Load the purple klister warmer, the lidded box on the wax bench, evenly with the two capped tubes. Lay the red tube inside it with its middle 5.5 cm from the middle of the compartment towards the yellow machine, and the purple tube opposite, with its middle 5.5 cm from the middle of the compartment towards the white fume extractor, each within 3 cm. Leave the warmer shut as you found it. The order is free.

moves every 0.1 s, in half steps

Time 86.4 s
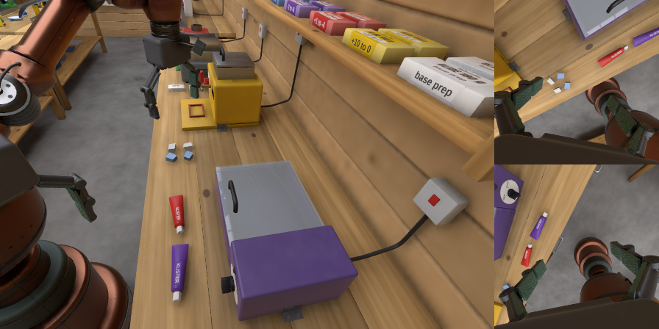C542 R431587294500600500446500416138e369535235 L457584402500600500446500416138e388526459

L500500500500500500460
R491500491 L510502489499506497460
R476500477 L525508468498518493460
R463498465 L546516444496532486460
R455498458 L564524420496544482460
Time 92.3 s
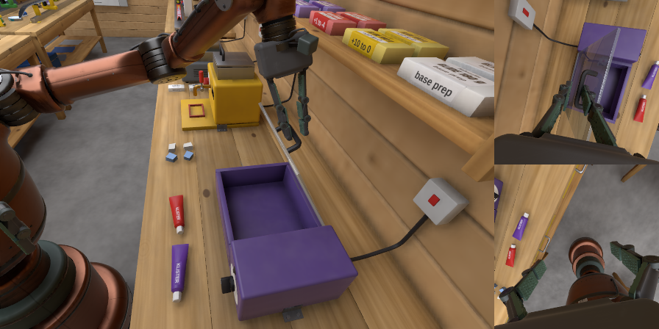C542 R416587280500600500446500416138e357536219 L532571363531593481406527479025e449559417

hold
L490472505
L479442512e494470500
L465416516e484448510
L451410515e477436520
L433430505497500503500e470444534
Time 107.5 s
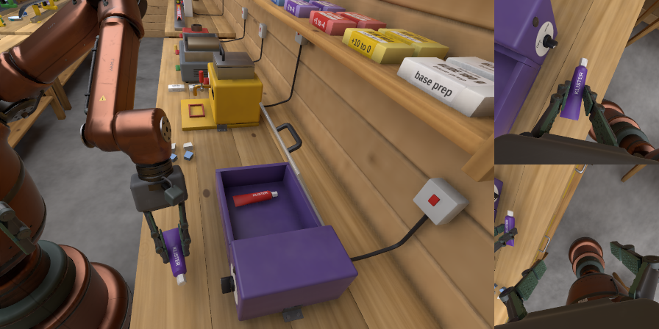C542 R416587280500600500446500416138e357536219 L469623319516593468410500457030e428524416

L510406522500430500500
L519414532500430500500
L532426542500430500500
L549450554500430500500
L562472561500430500500
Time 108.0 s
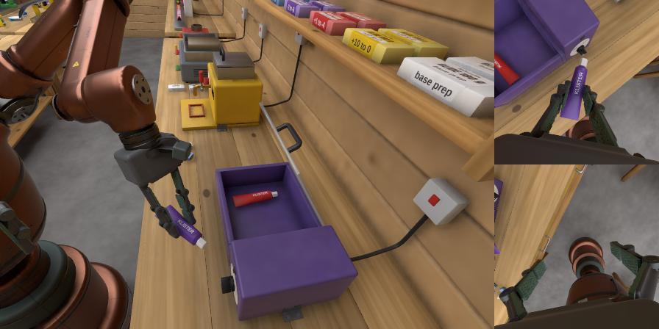C542 R416587280500600500446500416138e357536219 L474607326529593478441500420030e422518419

L570490561500432500500e508506496
L575500559500432500500e518516491
L580508552500430500500e527524482
L584512545500430500500e530522466
L587516535503430499500e537524453
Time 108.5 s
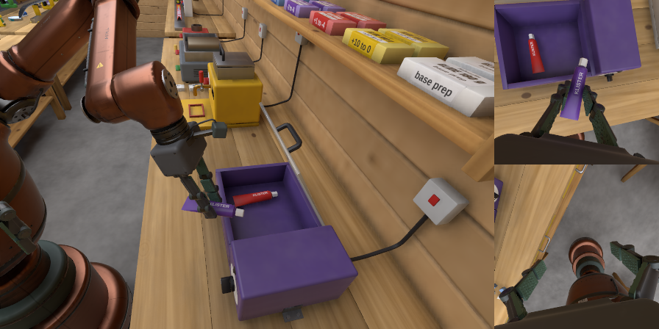C542 R416587280500600500446500416138e357536219 L489606337535594494486499401030e425521417

L592518528503434499500e539524441
L601522527501448498500
L611524528501464498500
L605522526501480498500e533536456
L590518521e531544477
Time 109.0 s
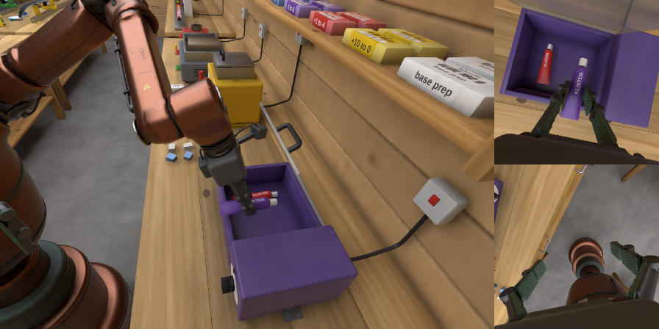C542 R416587280500600500446500416138e357536219 L510611342534594508520501402030e432526405

L556512514
hold
hold
hold
hold
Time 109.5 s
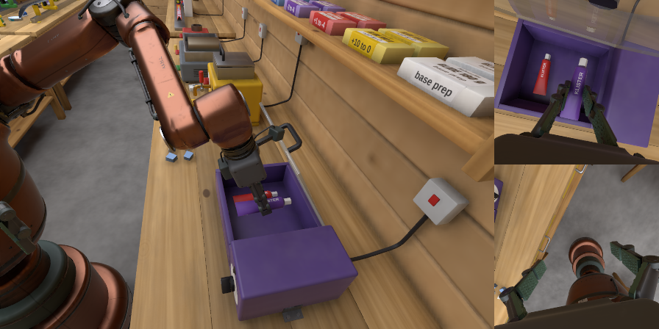C542 R416587280500600500446500416138e357536219 L517612344535593508522500402030e435530403

hold
L506522500e508516501
L514546503e517532499
L520580504e525552500
L523594508498500499500e526558504
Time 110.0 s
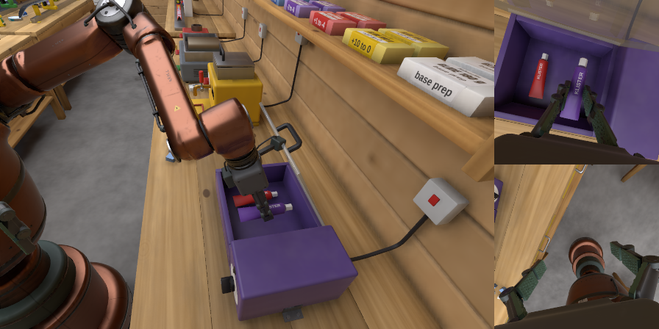C542 R416587280500600500446500416138e357536219 L520621344535593508522501402030e437534403

L515574507
L507540504
hold
hold
hold
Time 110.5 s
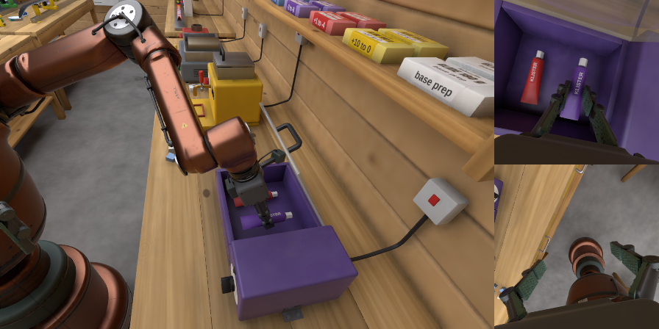C542 R416587280500600500446500416138e357536219 L521628345535593507522500402030e440540403

hold
R500506500e505516497 L498506499
R500520500e519554494 L498520499e501512496
R501538498e531592489 L500538500e503522492
R501548498e538610487 L500550500e503526491
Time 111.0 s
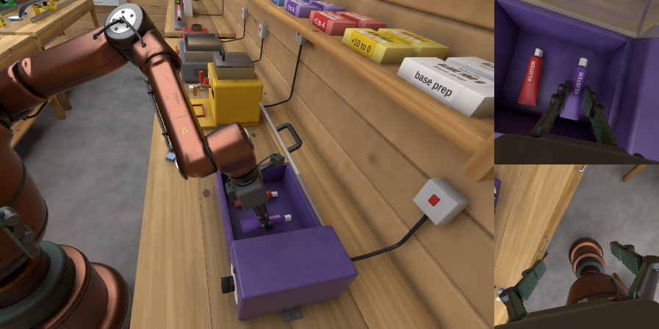C542 R416590280500600500446500416138e359542218 L521632345535593507521500402030e440542403

R500546500e537604491 L500544500e501522490
Re528578497
hold
hold
hold
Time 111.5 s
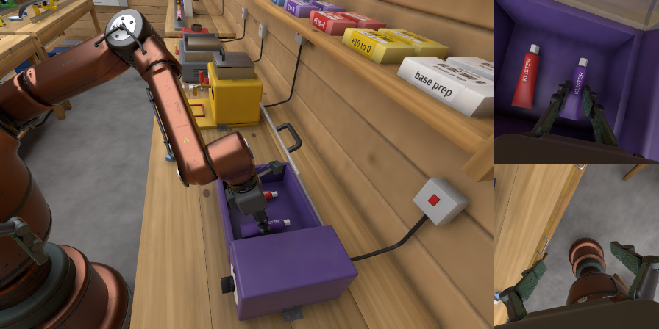C542 R416595280500600500446500416138e364557217 L521636345535593507521499402030e440544402

hold
R498500499
hold
hold
L501502498
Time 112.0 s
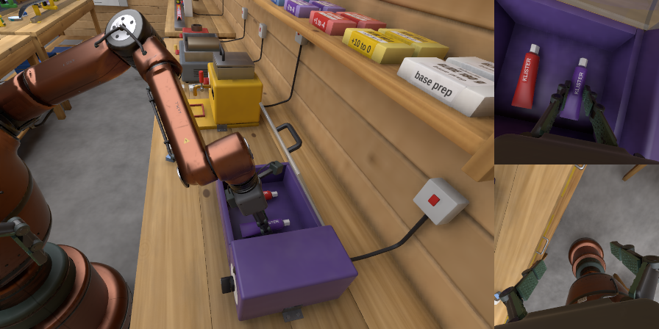C542 R416595280500600500446500416138e364557217 L521637345535593507521500402030e440544402

L503506497502500501514e505512497
Le504512499
L503502499
hold
hold
hold
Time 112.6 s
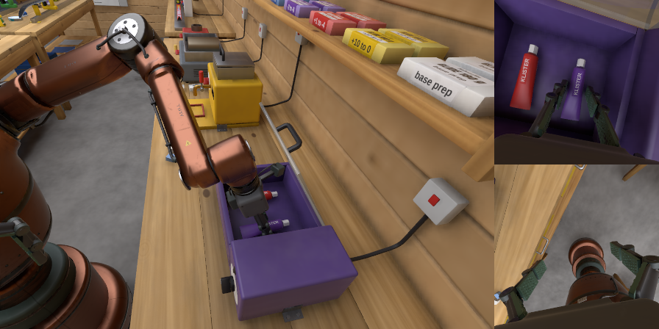C542 R416595280500600500446500416138e364557217 L522637345535593508522500402044e441546401

L492472497
L482442496
L473402493500504500500
L464380494503510499484
L462372500504528499500
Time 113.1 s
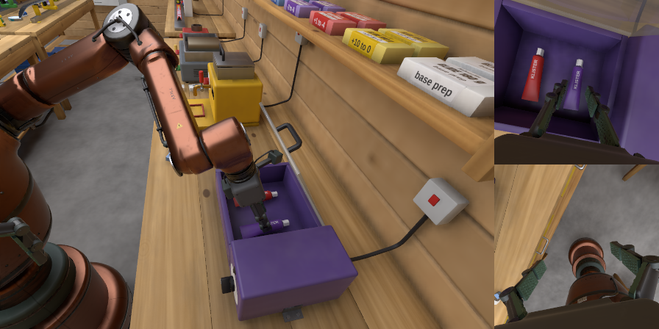C542 R416595280500600500446500416138e364557217 L519625344536593507520500402044e438541405

L460376506509546499500e468470559
L460384520513558498500e465480573
L458388530515564499500e465490579
L455392540515566499500
L454392544515566499500
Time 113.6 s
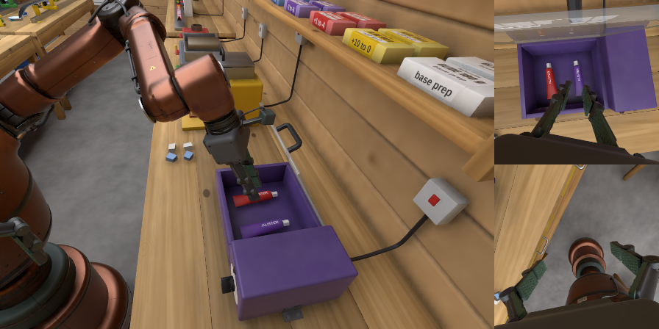C542 R416595280500600500446500416138e364557217 L510601348539592500482508402028e430536419

L455394546515566499500
L457394547513566498500
L466392546515566499500
L477388543515566499500
L496386537516566497500
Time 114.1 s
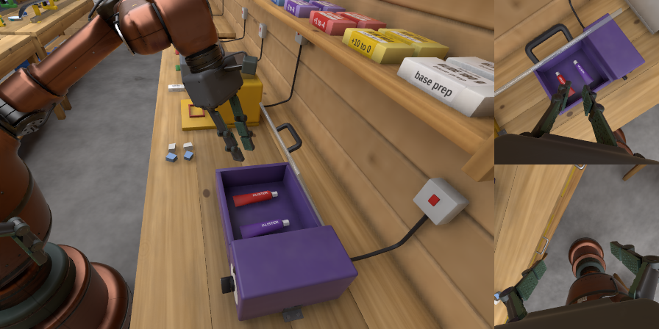C542 R416595280500600500446500416138e364557217 L503579357539592491440518422028e424537433

L518388529514566496500
L545398523513566498500e508480465
L569412521515566499500
L590438521516564497500
L601462521514562496500
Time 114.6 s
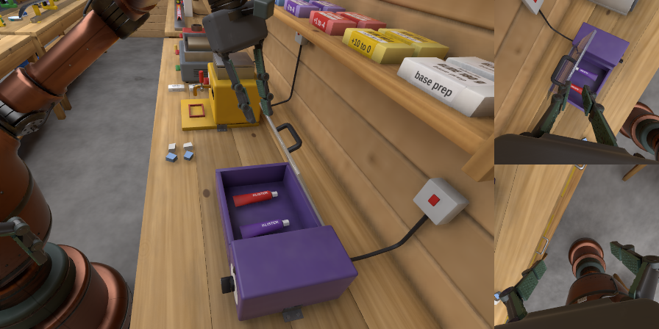C542 R416595280500600500446500416138e364557217 L512559363533593483412524459028e425533425

L594482521510546495500
L582494519506528496500
L555500512
hold
L509498503
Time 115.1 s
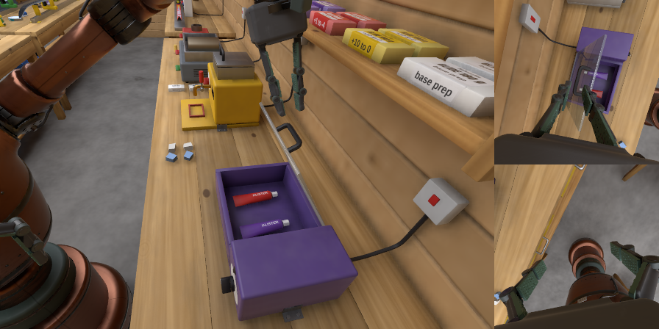C542 R416595280500600500446500416138e364557217 L527558366531593480406527479028e430532411

hold
hold
hold
L506518496
L511536491
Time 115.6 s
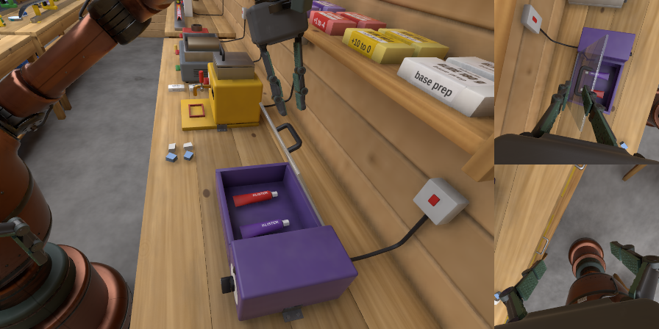C542 R416595280500600500446500416138e364557217 L527558366532593480406528479028e430532411

L518556489
L521564486
L519560487
L514548490500500500471
L507530492
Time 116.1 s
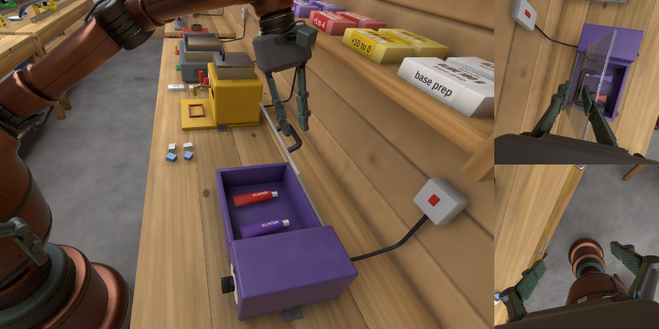C542 R416595280500600500446500416138e364557217 L531569363531593480406527479028e432535411

L499516496
hold
L496502499
hold
hold
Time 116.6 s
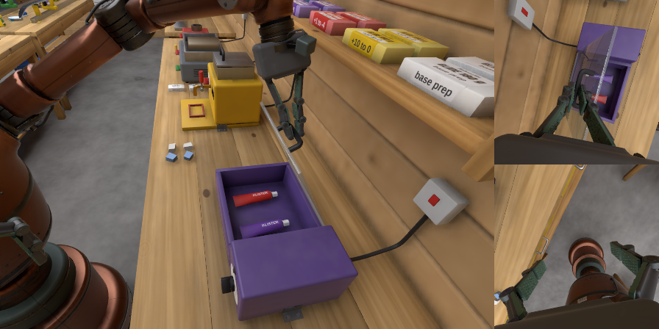C542 R416595280500600500446500416138e364557217 L531571363531593480406527479011e432535412

hold
L500500500
hold
hold
R500500500
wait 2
L475512494
L447526489499500502500
L414550480499500504500
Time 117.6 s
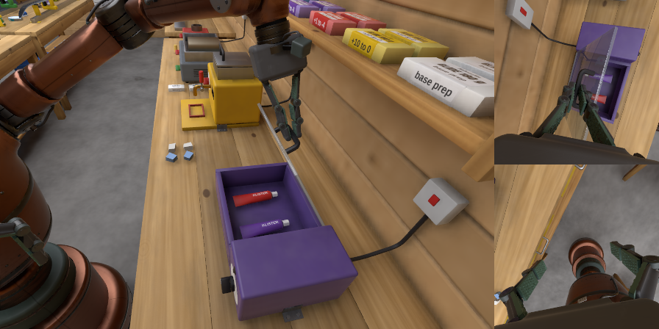C542 R416595280500600500446500416138e364557217 L528573362532593481406528479011e431535416

L396570476497500508500
L392590475e475532587
L396602476497502509500e479536575
L408614480497502509500e486538563
L420620482499502510500e488534549
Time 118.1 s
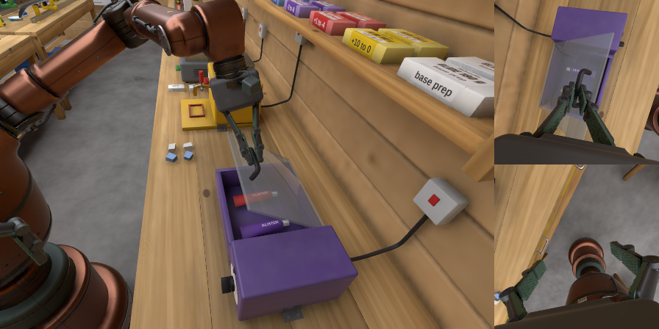C542 R416595280500600500446500416138e364557217 L508590358530593480406526479011e426541434

L437612486499500510500
L453598489
L469574492
L478552495
L486534497499500504500
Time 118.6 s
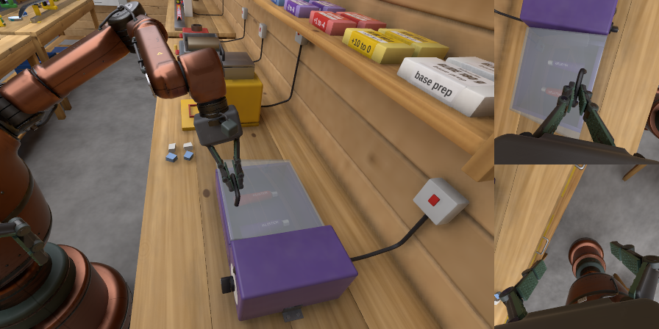C542 R416595280500600500446500416138e364557217 L500609356527594480405523479011e425545439

L491522497
L492512497
L494508498
L494504498
L494504498
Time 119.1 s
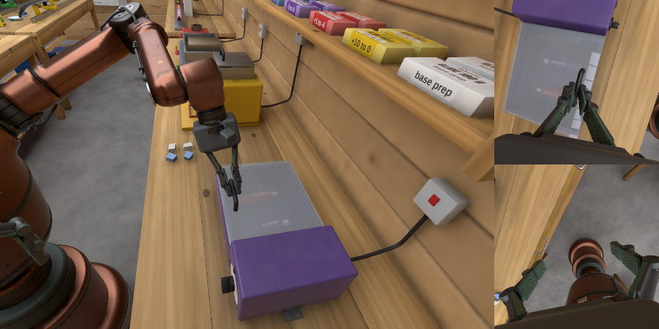C542 R416595280500600500446500416138e364557217 L499613356526594480405522479011e425546439

L494502498
L494502498
L494502498
L494502498
L494502498
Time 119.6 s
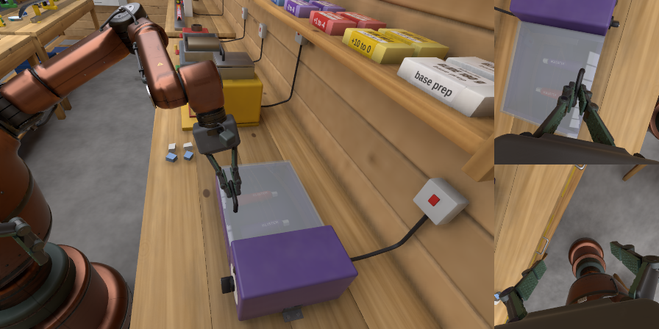C542 R416595280500600500446500416138e364557217 L499614356527594480405522479011e425546439

L494502498499500504521
hold
hold
L502500501
hold
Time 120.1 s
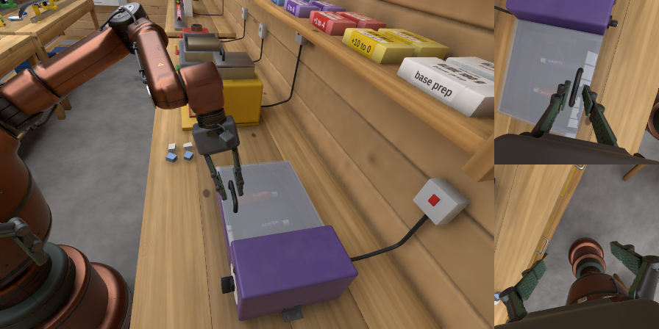C542 R416595280500600500446500416138e364557217 L498615355525595479404521479032e425546439

hold
hold
hold
L492474506500500500540
L484448510500500500540
L471416511500500500540
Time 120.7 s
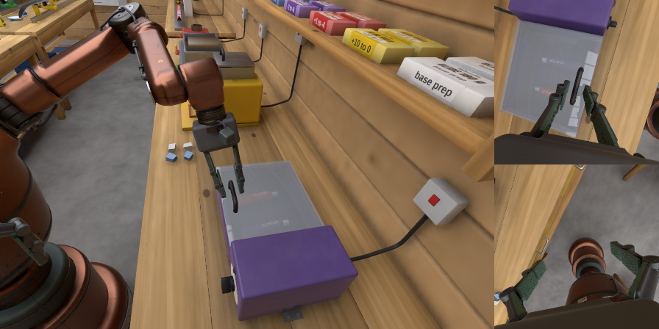C542 R416595280500600500446500416138e364557217 L497612356525595479404520479037e424546440

L459398510500500500540
L442394498500500500540
L425400484500502500540
L415410472500500500540
L411420464502500501540
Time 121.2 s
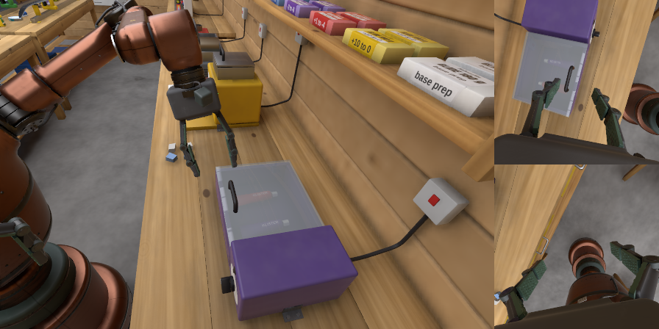C542 R416595280500600500446500416138e364557217 L486592355525594478405521479081e420544444

L421434465502500501540
L436450470502500501540
L460468482499500502539
L478484491
hold
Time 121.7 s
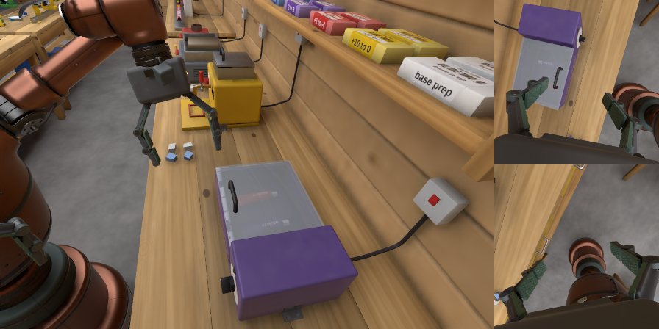C542 R416595280500600500446500416138e364557217 L474582350526594479405521479125e419542443

hold
hold
hold
hold
hold
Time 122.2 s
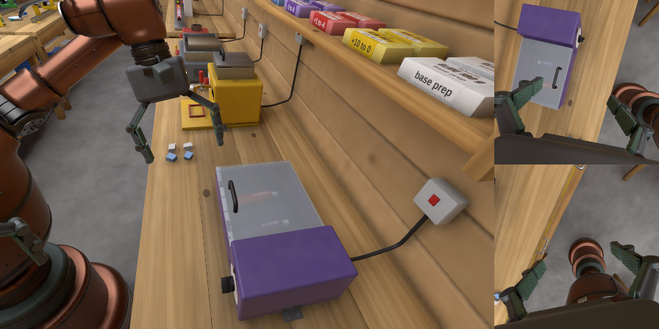C542 R416595280500600500446500416138e364557217 L474582350525594479404520479137e419541443

hold
hold
hold
hold
